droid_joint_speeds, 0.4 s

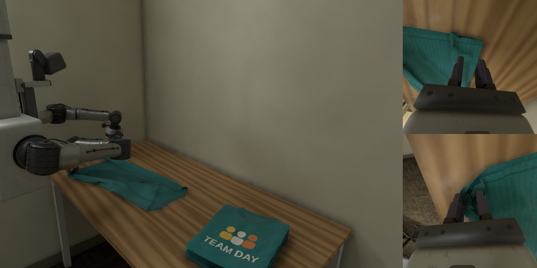R joints 78 -5 -99 100 69 -68 25, 347 201 34, 4 31 -95, 99 -12 0, 28. L joints 91 28 -98 68 93 -91 -55, 636 214 112, -9 10 -99, 99 -8 -10, 26. Torso joints 209. Base. Camera -346 -1194 690, 77 57 -29, 60 -80 3

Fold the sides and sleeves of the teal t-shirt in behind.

[0.00, 0.00, 0.00, 0.00, 0.00, 0.00, 0.00, 0.79, 0.00, 0.00, 0.00, 0.00, 0.00, 0.00, 0.00, 0.72, 0.000, 0.000, 0.000, 0.000]
